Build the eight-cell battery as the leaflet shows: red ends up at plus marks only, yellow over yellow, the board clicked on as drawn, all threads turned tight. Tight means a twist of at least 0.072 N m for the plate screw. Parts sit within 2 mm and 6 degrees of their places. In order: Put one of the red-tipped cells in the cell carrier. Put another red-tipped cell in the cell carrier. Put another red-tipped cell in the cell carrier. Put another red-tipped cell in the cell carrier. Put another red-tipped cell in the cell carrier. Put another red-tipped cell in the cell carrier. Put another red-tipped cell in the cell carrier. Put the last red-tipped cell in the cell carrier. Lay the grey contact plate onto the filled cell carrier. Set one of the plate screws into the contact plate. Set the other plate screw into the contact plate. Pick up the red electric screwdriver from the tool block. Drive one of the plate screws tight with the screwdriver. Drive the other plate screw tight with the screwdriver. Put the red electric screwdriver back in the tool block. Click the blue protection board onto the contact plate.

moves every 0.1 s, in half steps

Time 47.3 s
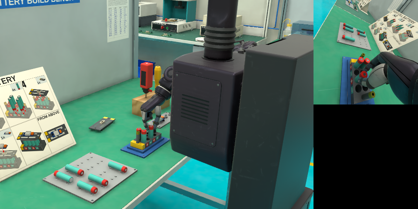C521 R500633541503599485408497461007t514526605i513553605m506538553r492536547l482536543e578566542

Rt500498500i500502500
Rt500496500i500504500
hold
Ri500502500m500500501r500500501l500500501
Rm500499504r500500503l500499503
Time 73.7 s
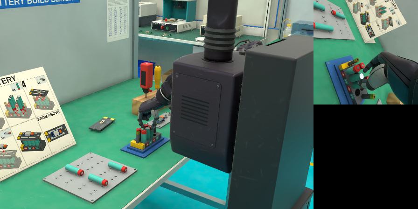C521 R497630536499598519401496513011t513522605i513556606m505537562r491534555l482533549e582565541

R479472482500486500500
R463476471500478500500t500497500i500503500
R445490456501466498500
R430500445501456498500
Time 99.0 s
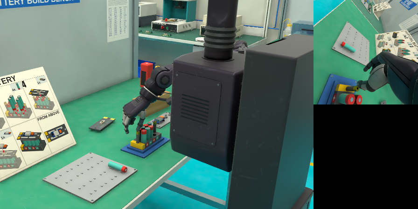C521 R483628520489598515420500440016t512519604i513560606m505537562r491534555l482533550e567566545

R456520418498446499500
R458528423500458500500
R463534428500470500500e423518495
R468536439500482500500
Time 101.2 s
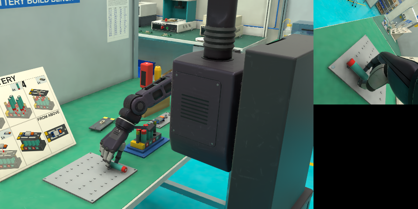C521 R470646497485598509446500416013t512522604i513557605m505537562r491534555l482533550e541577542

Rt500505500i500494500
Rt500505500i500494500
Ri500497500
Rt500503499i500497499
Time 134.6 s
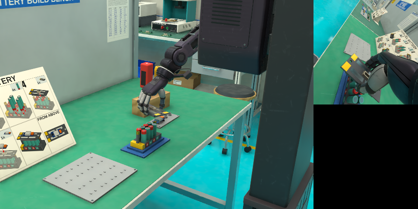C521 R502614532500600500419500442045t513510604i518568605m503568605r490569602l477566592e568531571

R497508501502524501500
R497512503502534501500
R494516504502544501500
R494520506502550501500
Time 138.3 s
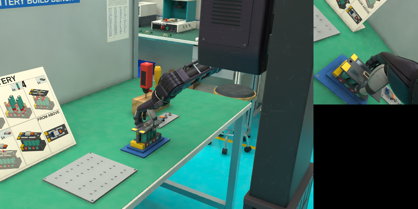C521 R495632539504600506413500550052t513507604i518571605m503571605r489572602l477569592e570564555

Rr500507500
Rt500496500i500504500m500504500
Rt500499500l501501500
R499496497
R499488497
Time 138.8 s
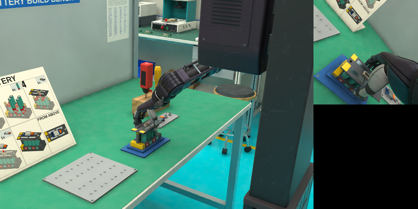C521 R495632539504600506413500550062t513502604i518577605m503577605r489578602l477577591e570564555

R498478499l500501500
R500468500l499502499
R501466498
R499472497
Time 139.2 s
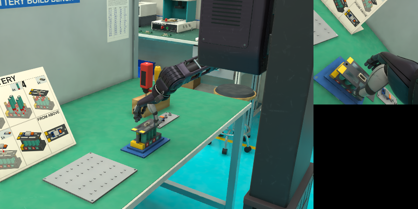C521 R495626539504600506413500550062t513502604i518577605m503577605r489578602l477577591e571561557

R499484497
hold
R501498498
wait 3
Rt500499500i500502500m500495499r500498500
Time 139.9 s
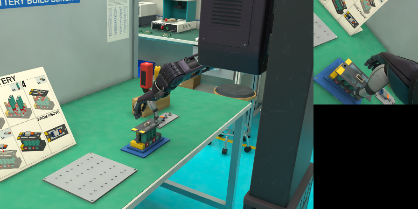C521 R495624539504600506413500550062t513502604i518577605m503577605r489578602l477576591e571561557

Rt500495500i498506500m500479492r500486498l500498501
Rt500491500i496510500m501466477r501463483l503474498
Rt500490499i496510499m502468464r502461466l506457481
Rt500493499m502481470r502473457l505463462
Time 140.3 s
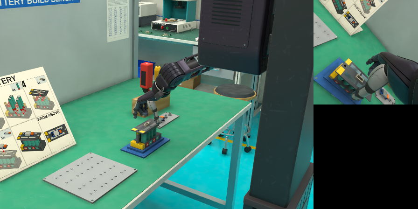C521 R495624539504600506413500550059t513495604i515585605m503548590r490551593l479559593e571561557

Rr501491470l502483463
Rm500498494
Rm500500495l500501493
R500498500503498499500t500505501i499495501m500500496r500500499l500501496
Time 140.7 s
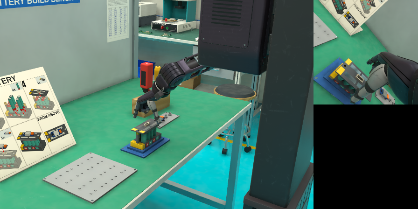C521 R495624539504600506413500550059t513490603i513587604m505537565r491534556l482532553e571561557

R500496506507496498500t500509499i499489495
R503494516511494498500t500512494i500488491
R509492530521488494500t500513488i500491488e502480513
R514492545528482492500t500511488i500492489
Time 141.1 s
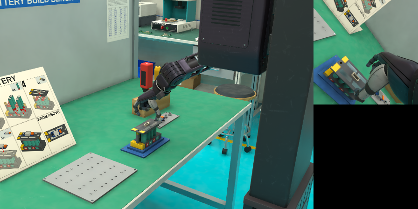C521 R496623542506599515411498545039t513503599i513573597m505537562r491534556l482532550e571559559

R519492561535478491500t501512492i501490495
R524496573537476489500t501511496i501489497
R527500583539476490500t501510498i501489499
R527504589537478489500t501511500i501494500
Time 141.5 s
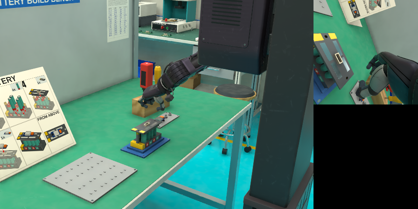C521 R501622558507591541404495529019t514517591i514560591m505537562r491534556l482532550e575554562

R528508592535478491500t501508500i501495500
R530510592535478491500i500496500
R530512592535478491500t500498500i500498500e521480507
R530512592535480491500t499497499i501494498m500500499r500500499l501500499e515484505
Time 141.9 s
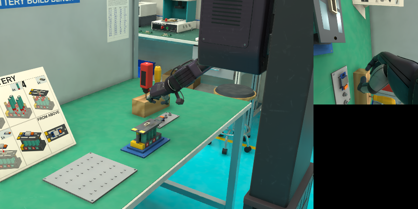C521 R506623576506579561401496514009t515525591i514555592m505536562r491534556l482532550e580549563

R527518583530482493500t500501500i500499500m500500501r501500500l501500500e510494501
R526526574523486495500t500502499i501496499m500500499r500500499
R519538561514492496500t500503500i499501501m500500501r500500501
R514544551509496497500t500502499i500498499m500500499r499500500
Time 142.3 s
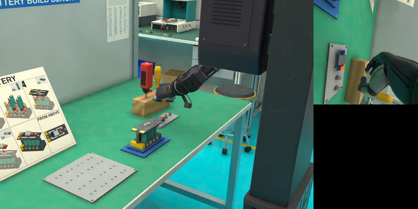C521 R512629596501565576400500502007t514525590i515552591m505536562r492534555l482532550e581550563

R510546539504498499500t500500501i499502501m500500501
R509542530
R507532517
R505520510500500500500r501500500
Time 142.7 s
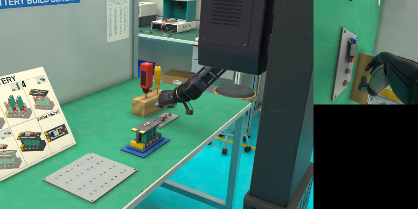C521 R514638603501564577400500501007t514525591i515554592m505536563r491534555l482532550e578556560

R503508505
hold
hold
hold
R499506497
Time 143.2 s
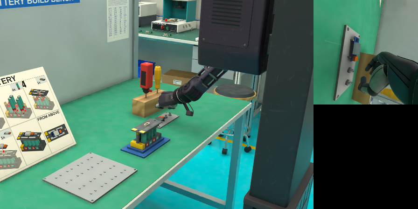C521 R515639604501564577400500501008t514525591i515554592m505536563r492534555l483532550e578557560

R501514498
R501522498
R500524500
R500524500
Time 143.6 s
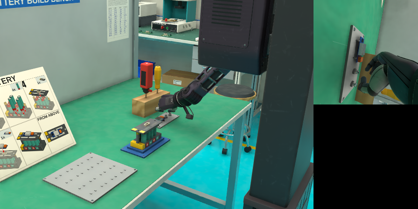C521 R515643604500564577400500501008t514525591i515554592m505536563r492534555l483532550e576560558

R501520498
R499516497
R501510498
hold
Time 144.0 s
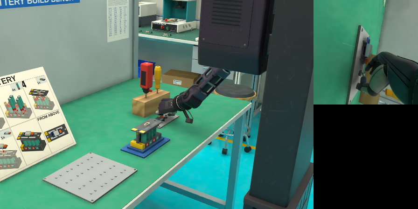C521 R515647604500564577400500501008t514525591i515554592m505536563r492534555l483532550e574563556

hold
R498498499
Rt500505500i501495500
hold
Ri501494500
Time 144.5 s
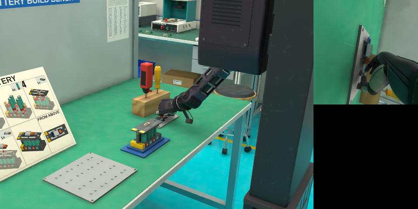C521 R515647604501564577400500501003t514528591i515551592m505536563r492534555l483532550e574563556

Rt500502499i500494499
Rt500502499i500494499
Rt500499499i500499499
Rt501502498i501497498m500500498r499500498l500501499
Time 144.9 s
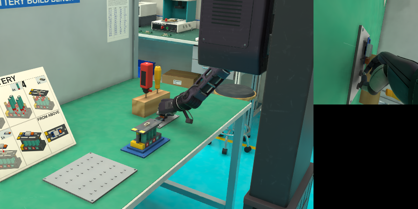C521 R515647604501564577400500501001t514528591i515547592m505536563r492534555l483532550e574563556

Rm500500497l500500498
Rt501505498i501496498r500500497
Rm500500497l500500498
Rm500500497r500500498l501500498
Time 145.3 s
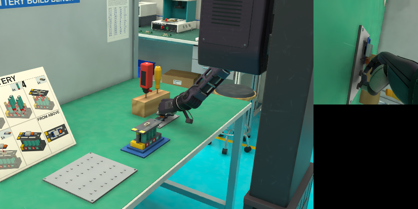C521 R515647604501564577400500501000t515529590i516546591m505536560r492534553l482533548e574563556

Rr500500498
Rm500500497r500500498l500500498
Rr500500498
R499496497
R499492497i500496498m500501498r500501498l500501499
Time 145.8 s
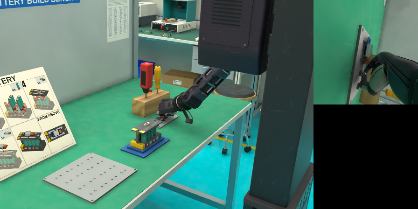C521 R515647604501564577400500501000t515529590i516546591m505536556r492533550l482533545e574563556

R501486498
R501482498
R499472497i501496499r500501499l500501499
R499466497
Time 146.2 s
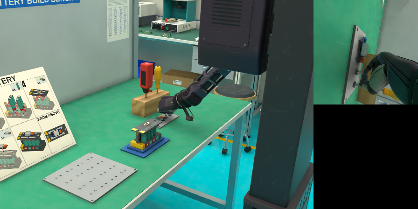C521 R515644604501564577400500501000t515532589i516543590m505537554r492534549l482534545e576560558

R501468498t499503502i500499502m500499509r500499507l500499506
R501482498
Rm500500507
Rt500501499i500498499
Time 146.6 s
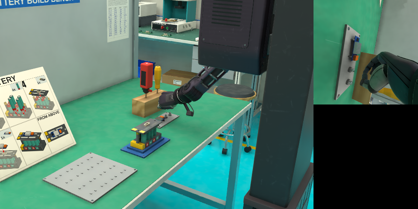C521 R515639604501564577400500501000t514534591i516544593m505536562r492533555l482533550e578557559

Ri500497498
R499504497t500498499i500501499
R499508497t500494500i499507500
R499514497t500492500i499511500
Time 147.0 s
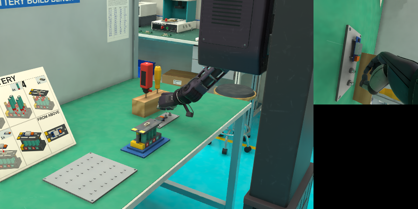C521 R515640604500564577400500501000t514530591i516547592m505537563r492534555l482533550e577558559

R501516498i499509500
R501518498
R499518497
R499518497
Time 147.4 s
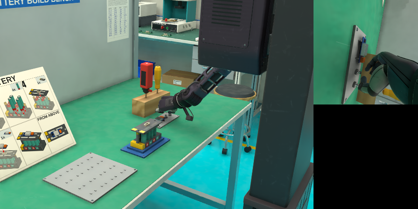C521 R515644604501564577400500501008t514525590i515554592m505537563r492534555l482533550e576561557

R499518497
R499514497
R501508498
hold
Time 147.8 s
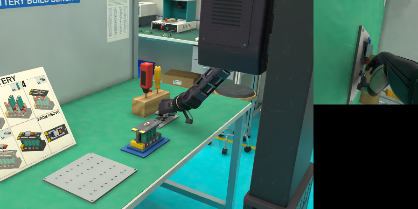C521 R515647604501564577400500501008t514525591i515554592m505537563r492534555l482533550e574563555

R499500497
Rt500502500i500498500
Rt500505500i500495500
hold
R501498498i500495500
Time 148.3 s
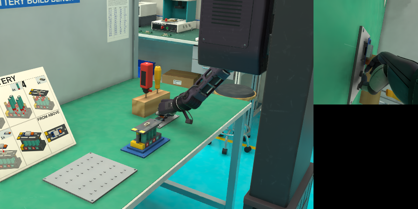C521 R515647604501564577400500501001t514529591i515550592m505537563r492534555l482533550e574563555

Rt500502500i501495500
Rt500502500i501495500
Rt500499499i500499499
Rt501501498i501497497m500500498r500500498l501500498
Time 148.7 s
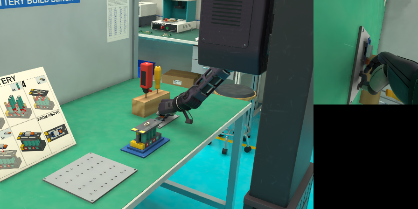C521 R515647604501564577400500501000t514529591i515547592m505537563r492534555l482533550e574563555

Rt501502498m500500497
Rt501504498i501496498r500500497
Rm500500497l500500498
Rm500500497r500500498l500500498
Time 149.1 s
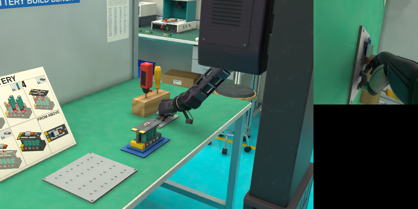C521 R515647604501564577400500501000t515529590i516546591m505537559r492534553l482533548e574563555

Rr500500498l500500498
Rm500500497r500500498l500500498
Rr500500498
R499496497
R501492498m500501498r500501499l500501499
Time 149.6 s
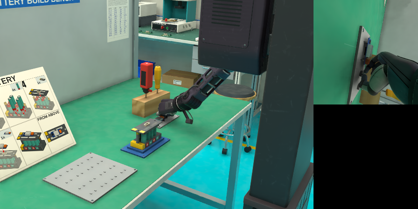C521 R515647604501564577400500501000t515529590i516546591m505537555r492533550l482533545e574563555

R501486498
R501478498
R499468497r499501499l500501499
R500464500i500497499
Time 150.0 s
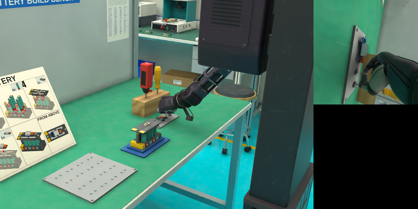C521 R515643604501564577400500501000t515529590i516546591m505538554r492534549l482534545e576560557

R498468499t500502499i500498499m500499501
R499474497m500499502r500500501l500499501
hold
R501494498m500500502r500500502
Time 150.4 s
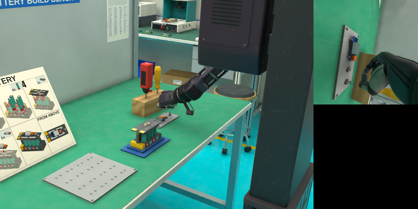C521 R515638604501564577400500501000t515529590i516546592m505537555r491535549l482534545e579557559

Rl501500501
hold
hold
R498494493500498500500
R497484484502494501500
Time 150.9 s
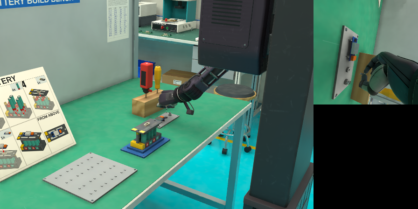C521 R515637603500564577400500500000t515529590i516546591m505537557r491535551l482534546e579556560

R492468472502488501500
R491456457503482503500
R488450443503476503500
R484452427505470504500e528466510
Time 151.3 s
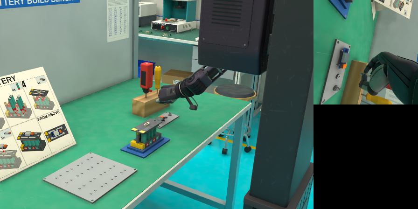C521 R512628593488562577401499485000t515529590i516546591m505537557r491535551l482534546e585551561

R483462414504466506500t500503499i500497499e521478505
R481476407504464506500r500500499e517490499
R478488402504464506500t500504499i500496498m500500499l500500499e509502497
R477494399504464506500i501496498r500500498
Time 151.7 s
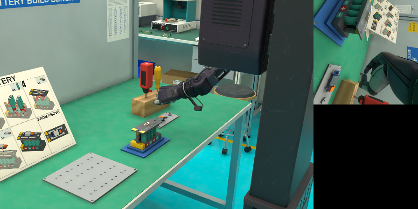C521 R508624577469559574407496464000t515529590i515546592m505537556r491535550l482534546e588548562

R477498404505468504500m500500498r500501498
R479502411505472504500l500501499
R482508422503480503500
R485512438501488503500t500503499i500497499m500500501r500500501
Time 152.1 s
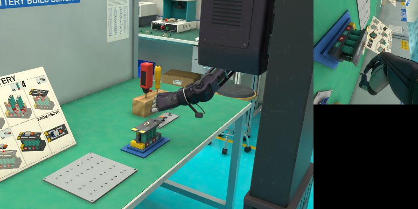C521 R504624558453556568416495446000t515530590i516546592m506537555r492536549l482535544e587552560

R489512458r500499501l500499501
R492510474500498500500m500500502r500499502
R495506484
hold
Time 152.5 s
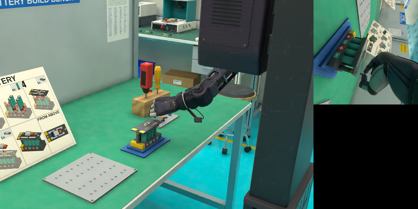C521 R502626552451555567417495444000t515530591i515546592m506537556r492535550l482534545e586556558

hold
hold
R500500500499500497500
R498502499498500493500
R498506499497500491500
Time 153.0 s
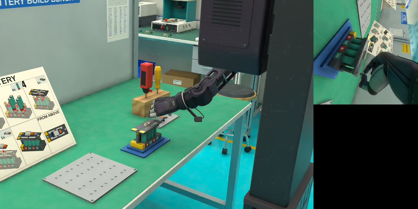C521 R502627552453558567417497444000t515530591i515546592m506537557r492535551l482534545e585555559

R498508499496502488500
R500508500
R499506497497500495500
R499506497
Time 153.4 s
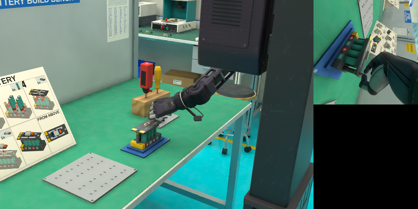C521 R502628552456562566417500445000t515530591i515546592m506537557r492535551l482534545e584555559

hold
hold
hold
R500502500
hold
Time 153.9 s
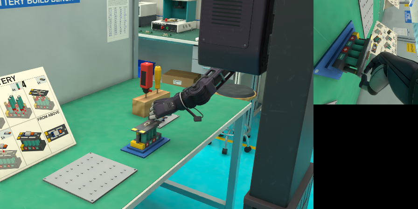C521 R502629552456562566417500445000t515530591i515546592m506537557r492535551l482534545e584555559

R499504497
R499504497
hold
hold
hold
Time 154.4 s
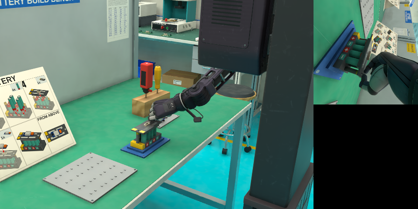C521 R502630552456561566417500445000t515530591i515546592m506537557r492535551l482534545e584556559

Rt500501499i500498499
Rt500501500i500499500
Rt500498500i500502500
Rt500495500i499505500
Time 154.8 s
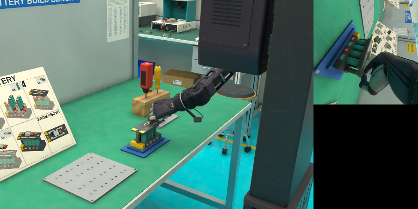C521 R502630552456562566417500445000t515529591i515546592m506537557r492535551l482534545e584556559

Rt500495500i499505500
Rt500498500i499505500m500500501r500500501l500500501
Rm500500503r500500502l501499502
Rm500500504r500500503l501499502
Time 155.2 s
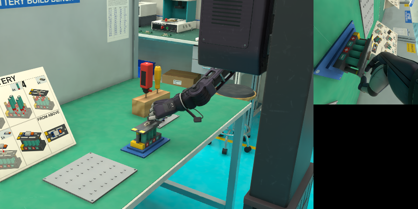C521 R502630552456562566417500445007t514526591i515553592m506537558r492535551l482534546e584556559

Ri500500499m500500504r500500502l501499502
Rr500500502
Rl500500501
Rm500500501l500500501
Rr500500501l500500501
Rl500500501
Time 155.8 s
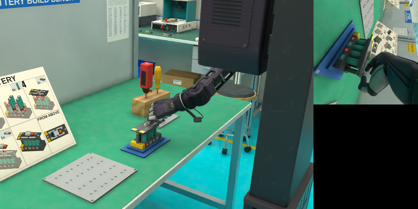C521 R502630552456562566417500445006t514526591i515553591m506537562r492535555l482533549e584556559

R499494497r500499501l500500501
R500486500500502500500
R503478509500506500500
R506472521500510500500t500499500i500501500
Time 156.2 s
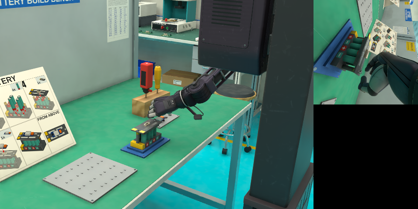C521 R503627553458562566416500446006t514526591i515553591m506537562r492534555l482533550e585554560

R509470541500518500500e508472513
R514472559498526499500
R520482578498532499500
R524492591498536499500
